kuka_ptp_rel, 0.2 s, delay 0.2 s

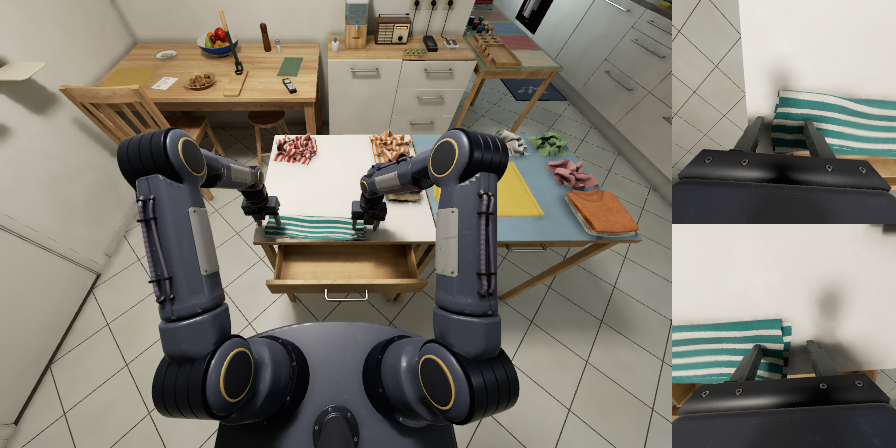R joints -10 60 -3 86 -23 39 29, 526 -103 834, 0 4 -100, -3 -100 -4, 64. L joints 0 55 -12 84 -11 40 0, 538 239 844, -1 -5 -100, -3 -100 5, 58. Torso joints 571. Base. Head 0 56. Camera 45 1 1572, 56 0 -83, 0 -100 0

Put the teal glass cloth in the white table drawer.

R: GRIP(64.0)
L: PTP_REL {A1 0.12, A2 0.19, A3 0.00, A4 0.01, A5 -0.01, A6 -0.23, A7 -0.06}
